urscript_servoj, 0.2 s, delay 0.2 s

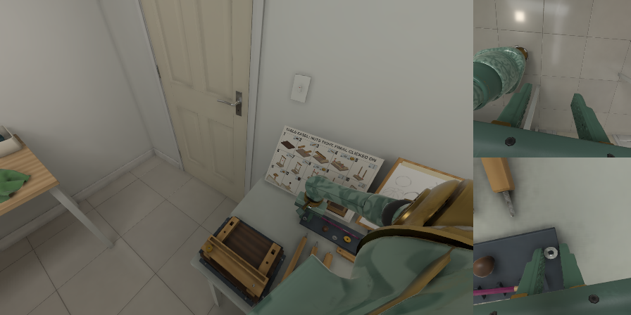R joints 1 49 -17 63 75 -70 78, 288 -543 21, -1 -1 -100, 94 35 -1, 21. L joints 51 80 -49 118 122 -114 -6, 354 402 368, -1 0 -100, 98 18 -1, 54. Torso joints 471. Base. Head -35 42. Camera 98 -48 765, 61 -43 -67, -57 -82 0
servoj([0.0247, 0.8536, -0.2989, 1.1009, 1.3109, -1.2289, 1.3598]) # right
rq_move(206) # right
servoj([0.8829, 1.3931, -0.8535, 2.0593, 2.1311, -1.9966, -0.1111]) # left
rq_move(129) # left
set_torso([0.471])
set_base([0.000, 0.000, 0.0000])
set_head([-0.6100, 0.7332])

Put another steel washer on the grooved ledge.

servoj([0.0221, 0.8543, -0.2982, 1.1015, 1.3114, -1.2276, 1.3589]) # right
rq_move(219) # right
set_base([0.000, 0.000, -0.0001])
set_head([-0.6090, 0.7328])
